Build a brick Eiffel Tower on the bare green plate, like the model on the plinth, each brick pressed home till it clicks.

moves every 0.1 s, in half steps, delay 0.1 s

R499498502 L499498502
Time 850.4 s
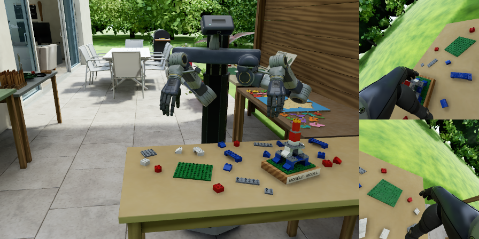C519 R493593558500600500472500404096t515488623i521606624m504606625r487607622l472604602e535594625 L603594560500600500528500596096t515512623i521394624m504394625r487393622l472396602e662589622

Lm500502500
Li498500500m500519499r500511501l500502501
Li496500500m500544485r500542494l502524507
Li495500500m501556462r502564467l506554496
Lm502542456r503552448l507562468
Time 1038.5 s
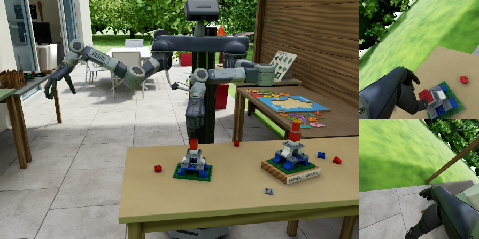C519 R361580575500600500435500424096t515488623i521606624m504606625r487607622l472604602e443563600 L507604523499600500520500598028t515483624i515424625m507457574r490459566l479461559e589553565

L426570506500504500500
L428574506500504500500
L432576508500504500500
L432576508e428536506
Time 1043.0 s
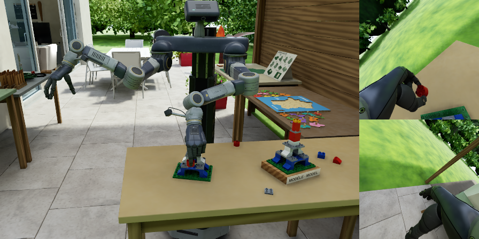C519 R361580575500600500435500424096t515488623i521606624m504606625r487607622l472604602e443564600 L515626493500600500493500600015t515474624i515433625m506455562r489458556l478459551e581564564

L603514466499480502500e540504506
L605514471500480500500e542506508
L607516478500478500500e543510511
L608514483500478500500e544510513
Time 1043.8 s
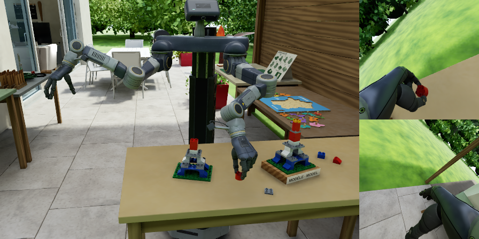C519 R361580575500600500435500424096t515488623i521606624m504606625r487607622l472604602e443563600 L562633483500600500463500593015t515474624i515433625m506455562r489458556l478459551e603567570

L600516512500482500500
L591518513500484500500e536506519
L566522512500488500500
L539526510
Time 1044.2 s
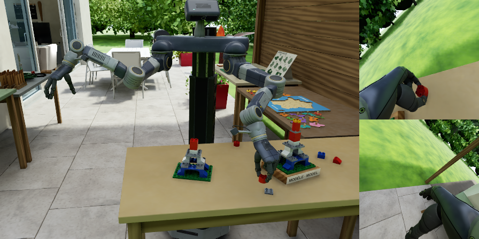C519 R361579575500600500435500424096t515488623i521606624m504606625r487607622l472604602e443563600 L581636484500600500453500588015t515474624i515433625m506455562r489458556l478459551e610569574

L515520505500498500500
L506510502
hold
L499500502
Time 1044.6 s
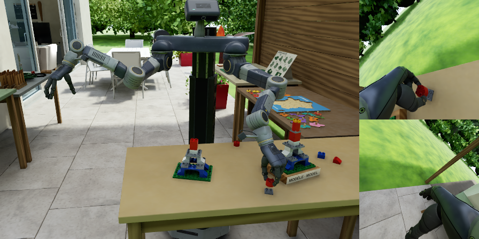C519 R361580575500600500435500424096t515488623i521606624m504606625r487607622l472604602e443563600 L586641485499600500450500587015t515474624i515433625m506455562r489458556l478459551e612571576

hold
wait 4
L499498504
hold
hold
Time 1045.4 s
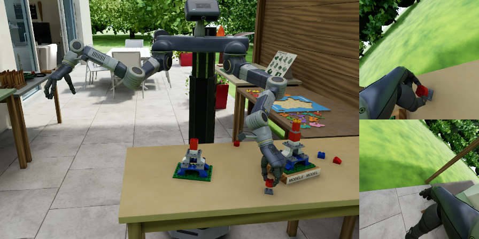C519 R361580575500600500435500424096t515488623i521606624m504606625r487607622l472604602e443563600 L586641485499600500450500587015t515474624i515433625m506455562r489458556l478459551e612571576

hold
L501514503500494500500
L501528503500490500500
L499528504
L499516502
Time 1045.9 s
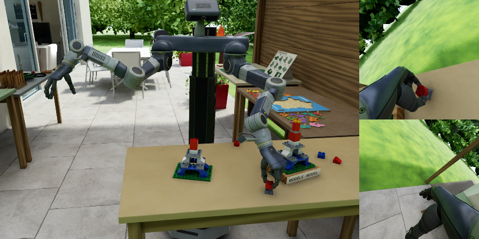C519 R361580575500600500435500424096t515488623i521606624m504606625r487607622l472604602e443563600 L586645485499600500447500585015t515474624i515433625m506455562r489458556l478459551e610573575

L497506503
hold
L499502504
L501504503
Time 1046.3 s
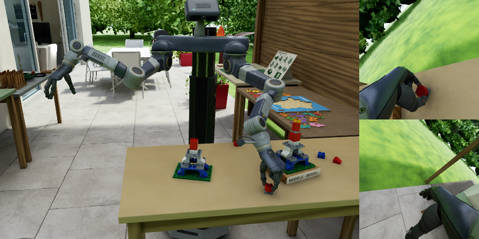C519 R361580575500600500435500424096t515488623i521606624m504606625r487607622l472604602e443563600 L585646485500600500447500585015t515474624i515433625m506455562r489458556l478459551e610574575

hold
L501504503
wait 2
L499506502t502477493i503524492m500500502r500500501
L499508504t504464484i506536483
L501512504t505460482i508539481m500500501r500499500
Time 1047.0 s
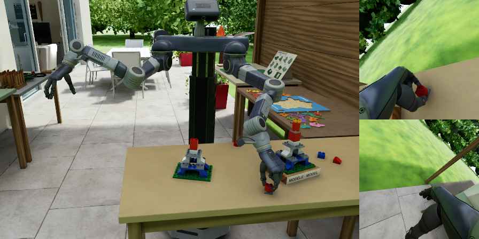C519 R361580576500600500435500424096t515488623i521606624m504606625r487607622l472604602e443563600 L585647485500600499447500585014t515473624i515433625m506455564r490458557l478459551e609574575

L500516506t505459481i508540479
L500518506m500500499
L501520504t505461482
L499524504i508540480
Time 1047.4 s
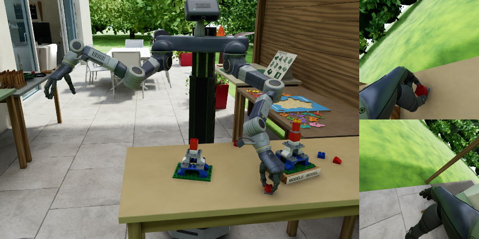C519 R361580576500600500435500424096t515488623i521606624m504606625r487607622l472604602e443563600 L585648485500600499447501585013t515472624i515433625m506455563r490457556l478459551e609575575

L501528504
Li508539481
L501526504t504465485i507537484
L501520504t503470489i505531488r500500499
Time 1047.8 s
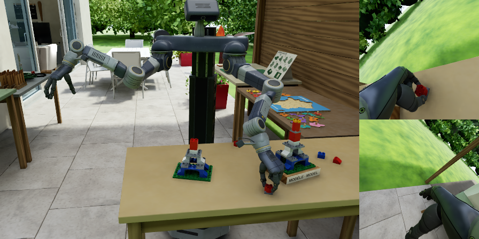C519 R360580576500600500435500424096t515488623i521606624m504606625r487607622l472604602e443564600 L585648485500600498447501585013t515472624i515433625m506455563r490457556l478459551e609575575

L501514504t503474491i505528490
L501510503t502477493i503525492e497496497
L501506503t502479493i500524492
Li501523492
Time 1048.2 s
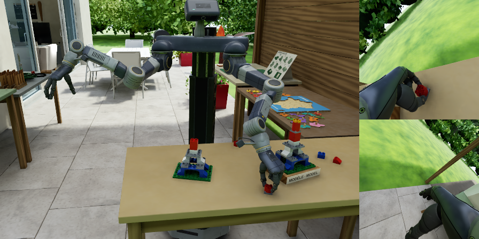C519 R361580575500600500435500424096t515488623i521606624m504606625r487607622l472604602e443564600 L585647485500600499447501585014t514473624i516433625m506455563r490457556l478459551e609574575

L502506505t503479494i502522493
hold
Lt504477493i504523492
L502502505t503479494i504522493
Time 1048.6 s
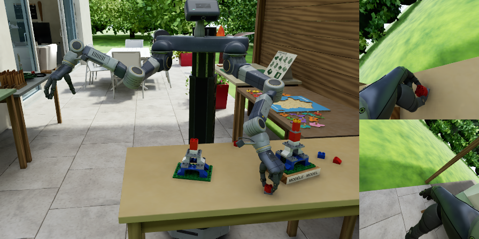C519 R361580575500600500435500424096t515488623i521606624m504606625r487607622l472604602e443563600 L585647485500600499447500585015t514473624i515433625m506455563r490457556l478459551e609574575

L502486505t503481494i504520494
L501462504t502482495i503518495
L491436507500506500500t502483495i502517495
L476426515500514500500t501484496e520462503
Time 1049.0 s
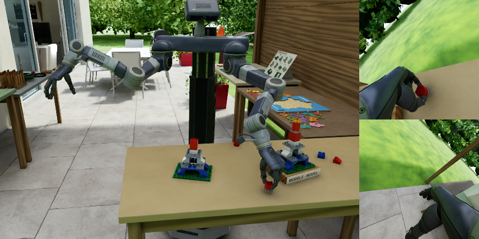C519 R361580575500600500435500424096t515488623i521606624m504606625r487607622l472604602e443563600 L584640486500600500448500586015t514473624i516433625m506455563r490457556l478459551e612571575

L460436524500524500500i501516495
L445450529500532500500t502485496i502516496
L439460534500536500500t502485496i502515496
L439462534500536500500e511480504
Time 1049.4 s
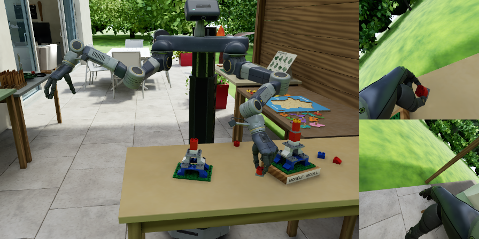C519 R361579575500600500435500424096t515488623i521606624m504606625r487607622l472604602e443563600 L575630491500600500465500594015t514474624i516433625m506455563r490457556l478459551e616566577

L439462534500536500500
L439464534502536501500
L439464534502536501500
L439464534500536500500e501480498
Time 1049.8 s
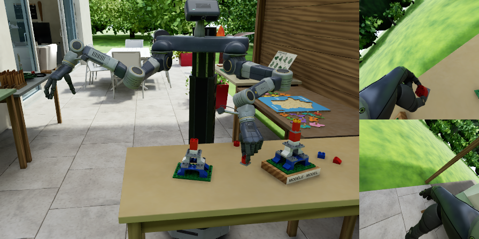C519 R361580575500600500435500424096t515488623i521606624m504606625r487607622l472604602e443563600 L560621499500600500495500600015t514474624i516433625m506455563r490457556l478459551e619561578

L437462533500536500500
L437462533500536500500
L437464533499536502500
L439464534501536503500e490488492
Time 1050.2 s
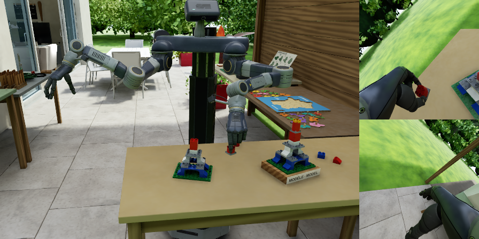C519 R361580575500600500435500424096t515488623i521606624m504606625r487607622l472604602e443564600 L547613506500600500522500597015t514474624i516433625m506455563r490457556l478459551e618558577

L439464534502536501500e485482488
L439464534500536500500e483486488
L439464534500536500500e481490487
L442464533500534500500e479492486
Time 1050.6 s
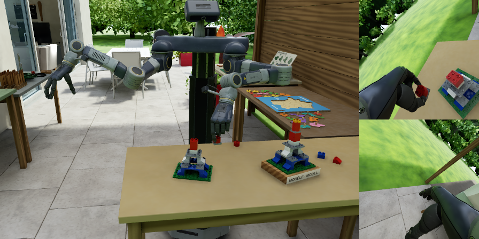C519 R361579575500600500435500424096t515488623i521606624m504606625r487607622l472604602e443563600 L533605513500600500548500588015t514474624i516433625m506455563r490457556l478459551e615554575

L439472534500536500500e478496484
L441482534500536500500e476502485
L444492531501532503500t501486496e472506484
L450500527501528503500
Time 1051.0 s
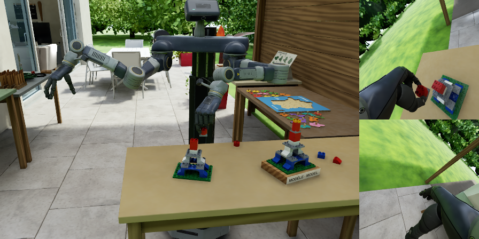C519 R361580575500600500435500424096t515488623i521606624m504606625r487607622l472604602e443564600 L522601519500600500567500574015t514474624i516433625m506455563r490457556l478459551e611553573

L463512521500522500500
L476518515500514500500
L491516507
L499510504499502502500
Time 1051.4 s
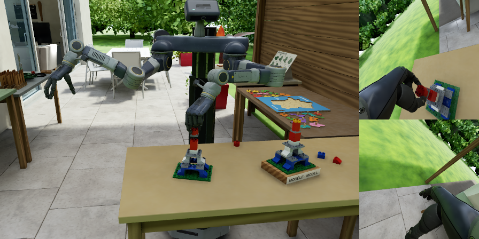C519 R361580575500600500435500424096t515488623i521606624m504606625r487607622l472604602e443564600 L514604523500600500577500564015t513474624i516433625m506455563r490457556l478459551e607556571

hold
L501502503
hold
L501500503
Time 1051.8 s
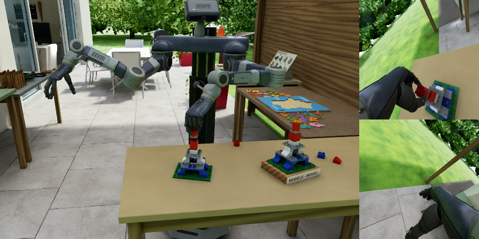C519 R361580575500600500435500424096t515488623i521606624m504606625r487607622l472604602e443564600 L514605523499600500577500564015t513474624i516433625m506455563r490457556l478459551e607557571

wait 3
L502506501
L501512498
L501514498
L502512501
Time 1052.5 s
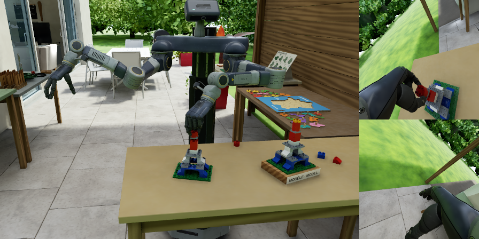C519 R361580575500600500435500424096t515488623i521606624m504606625r487607622l472604602e443564600 L514606523500600500577500564015t513474624i516433625m506455563r490457556l478459551e607558571

L502506505
L502502507
L501504504
L502504501
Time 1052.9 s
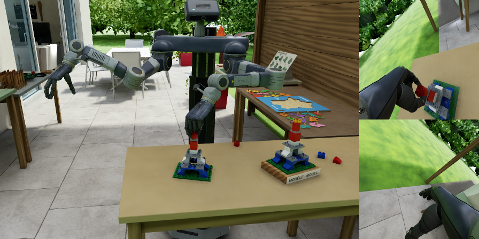C519 R361580575500600500435500424096t515488623i521606624m504606625r487607622l472604602e443564600 L514608523499600500577501564015t513474624i516433625m506455563r490457556l478459551e607559571

L502504501
hold
hold
L501506503t502474492i503524491m500500501r500500501
L503508503t505462484i506536483
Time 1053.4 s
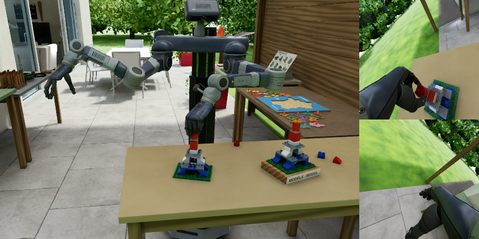C519 R361580575500600500435500424096t515488623i521606624m504606625r487607622l472604602e443564600 L514608523499600500577501564015t513474624i516433625m506455563r490457556l478459551e607560571

L503512503501500498500t505458481i507539480
L505516504i508539480
L505520504t506459481m500500499r500500499
L505520504i507540480
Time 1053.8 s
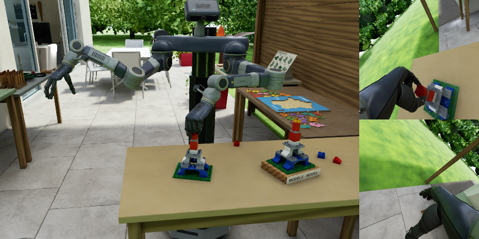C519 R361580576500600500435500424096t515488623i521606624m504606625r487607622l472604602e443564600 L514609523499600500577501564014t513473624i515433625m506455564r490457557l478459551e607560571

L505524504
L504528501t506461482i507540480
Le496504499
L503526503t506465485i506537483
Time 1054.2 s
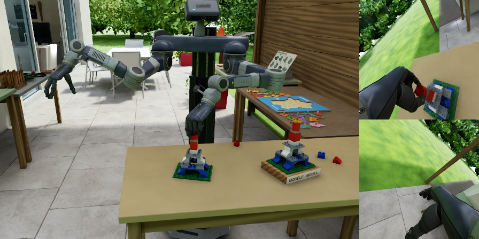C519 R361579576500600500435500424096t515488623i521606624m504606625r487607622l472604602e443564600 L514609523499600499577502564013t513472623i516433625m506455563r490457556l478459551e607561571

L503520503t505470489i504532487
L504512501t504478493i503523492
L504508501t501492498i500508498
L501504503t499500500i499499500
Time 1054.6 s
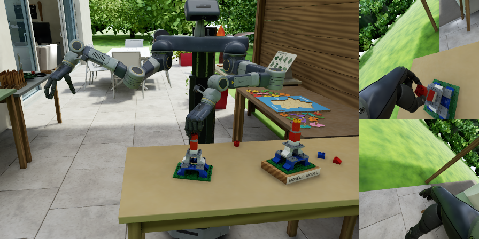C519 R361580575500600500435500424096t515488623i521606624m504606625r487607622l472604602e443564600 L515609523499600500577501564014t514473624i517433625m506455563r490457556l478459551e607560571

L501502503t499501500i500498500
L501500503t499502500i500497500
L499496502t500503500i500496500
L499492502t500509500i499491500m500501505r500500503l500501501
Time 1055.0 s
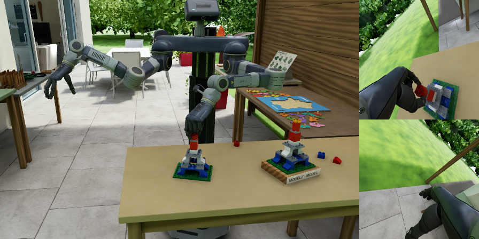C519 R361580575500600500435500424096t515488623i521606624m504606625r487607622l472604602e443563600 L514609523500600500577500564018t513476624i516430625m506455563r490457556l478459551e607559571

L499492502t501508500i499494500m500501506r500501504l501502505
Lt502505500i499497500m500500506r500502507l500501504
Lm500500506r500501504l500501503
Lm500500505r500499503l500500502
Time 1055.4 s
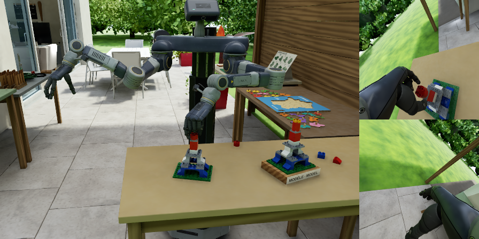C519 R361580575500600500435500424096t515488623i521606624m504606625r487607622l472604602e443563600 L514608523500600500577500564029t514483624i515423625m506456568r490459560l478460555e607559571

Lm500500504r500500502
Lr500500502l501500502
L502488501m500500501
L502468501r500500502l500500502
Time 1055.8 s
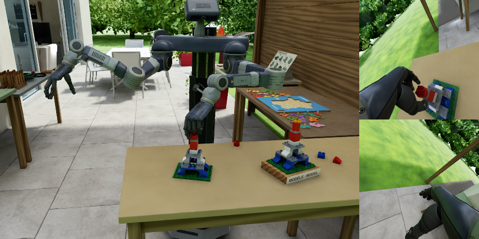C519 R361580575500600500435500424096t515488623i521606624m504606625r487607622l472604602e443563600 L514608523500600500577500564029t515483624i515424625m506456573r490459564l478460557e607559571

L511450512500504500500r500501501l500500502
L528442535500512500500r500501501e531476515
L547456555500522500500e553486529
L560486570500528500500e568512543
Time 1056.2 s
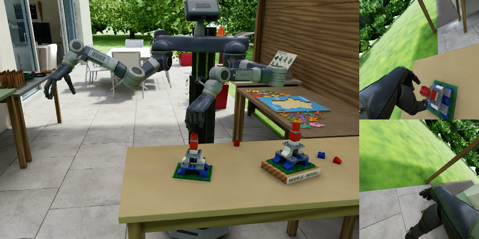C519 R361580575500600500435500424096t515488623i521606624m504606625r487607622l472604602e443563600 L517599526500600500580500561029t515483624i515423625m506456574r490460566l478461559e610555572

L566514576500530500500e571532552
L566534576502530501500e565540557
L565548576502530501500e557544560
L562550577502530501500
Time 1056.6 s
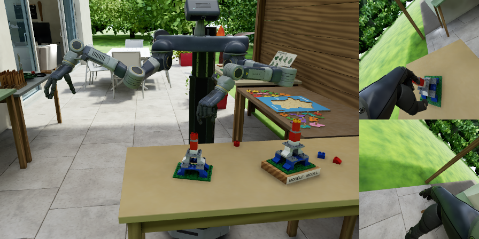C519 R361580575500600500435500424096t515488623i521606624m504606625r487607622l472604602e443564600 L532602543500600500592500539029t515483624i515423625m506456574r490460566l478461559e629562587

L562548577500530500500
L563548575501530498500
L563550575501530498500e535536576
L563550575502530501500e531530581
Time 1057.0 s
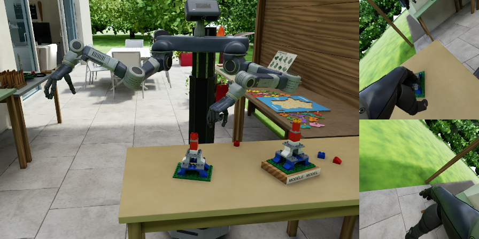C519 R361579575500600500435500424096t515488623i521606624m504606625r487607622l472604602e443563600 L544611558500600500598500521029t515483624i515423625m506456574r490460566l478461559e637570600

L563548575502530501500e526528583
L563548575501532498500e521526584
L563548575501532498500e515520584
L563548575501530498500e513512585
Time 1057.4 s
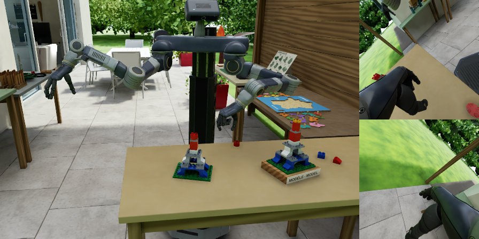C519 R361580575500600500435500424096t515488623i521606624m504606625r487607622l472604602e443563600 L558622574500600500600500498029t515483624i515423625m506456574r490460566l478461559e643577619

L560548572500528500500e506506579
L555548566500526500500
L543544551501522498500
L527540533501514498500e500496523
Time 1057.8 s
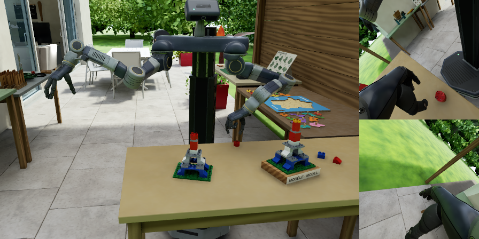C519 R361580575500600500435500424096t515488623i521606624m504606625r487607622l472604602e443563600 L571633589499600500597501477029t515483624i515423625m506456574r490460566l478461559e645579638

L514532515501508498500e506486502
L507518505e507484492
L502506501500500500500e507482487
L499502502e507480487
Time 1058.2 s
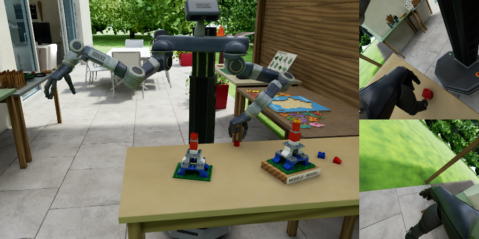C519 R361580575500600500435500424096t515488623i521606624m504606625r487607622l472604602e443564600 L575640593500600500595500470029t515483624i515423625m506456574r490460566l478461559e646576641

Le506482489
Le506482489
hold
hold
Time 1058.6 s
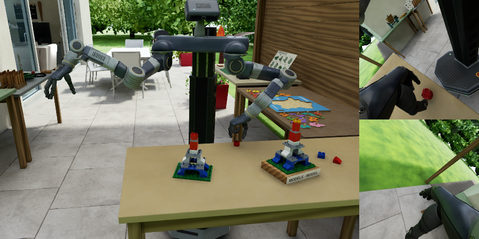C519 R361580575500600500435500424096t515488623i521606624m504606625r487607622l472604602e443564600 L575640593500600500595500470029t515483624i515423625m506456574r490460566l478461559e647573639

hold
L502512501e502488488
L502526501e505482480
L502532501e502494484
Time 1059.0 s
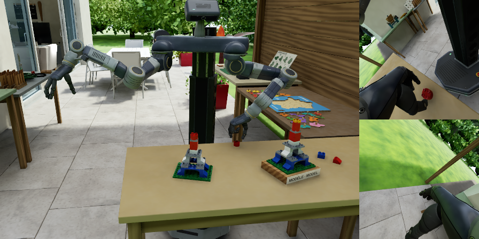C519 R361579575500600500435500424096t515488623i521606624m504606625r487607622l472604602e443563600 L575642593500600500595500470029t515483624i515423625m506456574r490460566l478461559e648570637

L501528503t500496501i500504500e498508493
L501520503t500489501i500512500e497510497
L501514503t500489500
L499508502t500495499i500504499
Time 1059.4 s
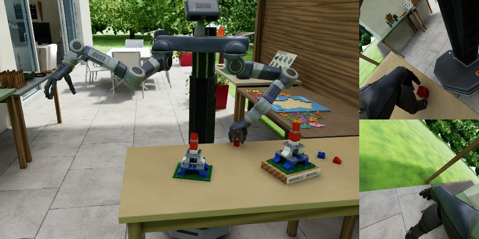C519 R361579575500600500435500424096t515488623i521606624m504606625r487607622l472604602e443563600 L575648593500600500595500470019t515477625i515430626m506456574r490460566l478461559e647572636

L499504502t501491498i501508498m500500498r500500498l501500498
Lt501486496i502513496m500500497r500500497
Ll501500497
Lt501486497m500500497r500500497
Lm500500497r500500497l501500498
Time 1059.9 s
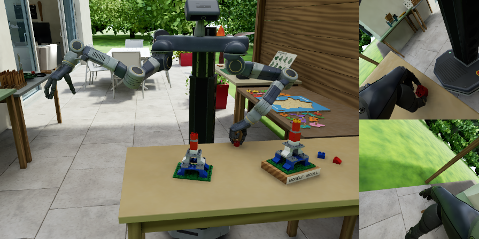C519 R361580575500600500435500424096t515488623i521606624m504606625r487607622l472604602e443563600 L575649593500600500595500470015t515474624i515433625m506456571r490460563l479461556e647572636

Lm500500497l500500498
Lm500500497r500500497l500500498
L499498502
L499480502m500500497r500499497l500499498
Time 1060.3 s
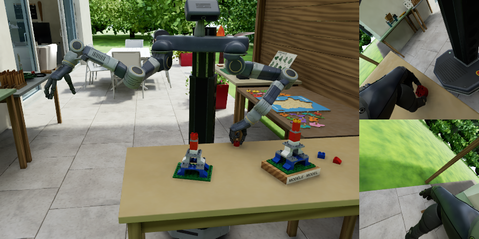C519 R361580575500600500435500424096t515488623i521606624m504606625r487607622l472604602e443563600 L575648593500600500595500470015t515474624i515433625m507456567r490460559l479460554e647572636

L498456499500498500500
L488436485500494500500m500500497l500499498
L475428470500488500500m500499498r500499498l500499498e505472468
L456434451500482500500e500478441
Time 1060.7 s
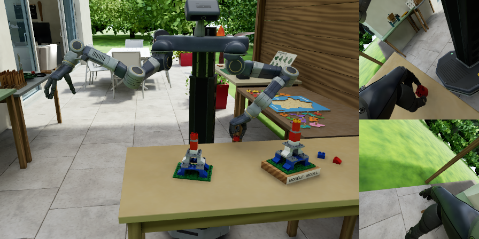C519 R361579576500600500435500424096t515488623i521606624m504606625r487607622l472604602e443564600 L572636590500600500597500475015t515474624i515433625m507456564r490459557l478459552e648567634

L442442435500476500500e493486423
L439448428500474500500m500500499r499498499e487484415
L439450428500472500500e483480416
L436448429499472502500e475478415
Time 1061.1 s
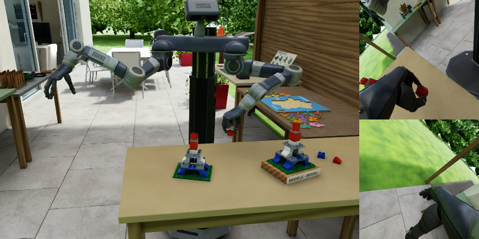C519 R361580575500600500435500424096t515488623i521606624m504606625r487607622l472604602e443563600 L559624575501600501600499493015t515474624i515433625m507455563r490457556l478459551e645563616

L436448429497472501500e472472418
L438450429497472501500e465466420
L438450429500474500500e458462420
L438448429500474500500e453460424
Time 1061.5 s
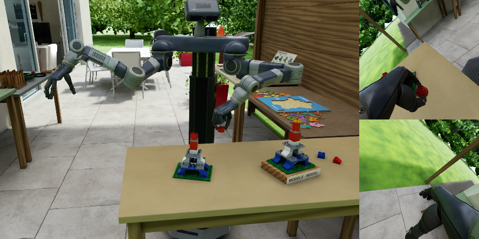C519 R361580575500600500435500424096t515488623i521606624m504606625r487607622l472604602e443564600 L545613559500600501599499514015t515474624i515433625m507455562r490457556l478459551e638556598

L439448428499472502500e448456431
L439448428497472501500
L438450429498472499500
L438448429498472499500
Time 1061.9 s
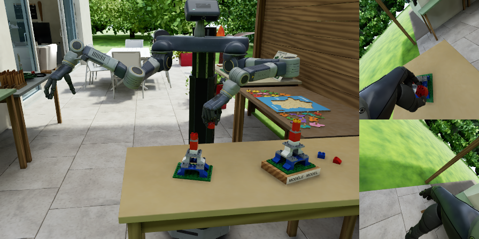C519 R361580575500600500435500424096t515488623i521606624m504606625r487607622l472604602e443564600 L531602542500600501594499534015t515474624i515433625m507455562r490457556l478459551e626546584

L440452430499474502500e433460451
L440470430499474502500
L445490434498474499500
L460510452498482499500
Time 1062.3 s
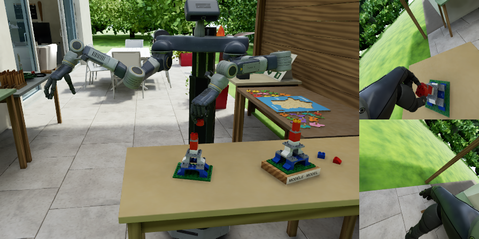C519 R361580575500600500435500424096t515488623i521606624m504606625r487607622l472604602e443563600 L518595527500600501586499552015t515474624i515433625m507455562r490457556l478459551e611540574

L476522472497490501500
L491520488497494501500
L501510498
L503506503500500500500
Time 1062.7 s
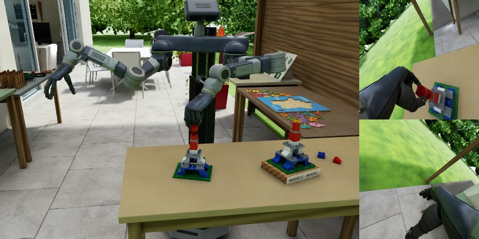C519 R361580575500600500435500424096t515488623i521606624m504606625r487607622l472604602e443563600 L514599523500600500583500556015t515474624i515433625m507455562r490457556l478459551e606541571

hold
hold
hold
hold
L501506503e496500499
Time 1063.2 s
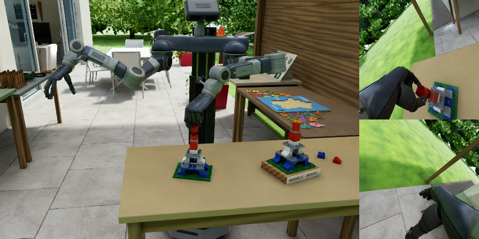C519 R361580575500600500435500424096t515488623i521606624m504606625r487607622l472604602e443563600 L514600523500600500583500556015t515474624i515433625m507455562r490457556l478459551e607541571

L501514503e496500499
L501514503e497508497
L502512501e497508497
L501508503e497508497
